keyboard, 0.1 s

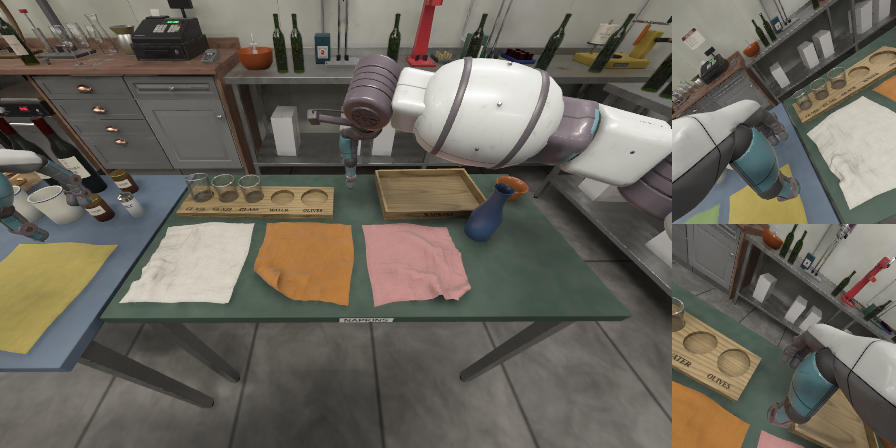R 36 354 540, -1 100 1, 0 -1 100, 79, tips 21 8 153, 33 108 155, 9 108 154. L -530 314 331, 0 100 0, -1 0 -100, 72, tips 22 -12 153, 34 -104 155, 9 -104 155. Base. Head 0 46. Camera 1334, 0 72 70, 100 0 0

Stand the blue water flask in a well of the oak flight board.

R> d23 r4 s4 L> x1
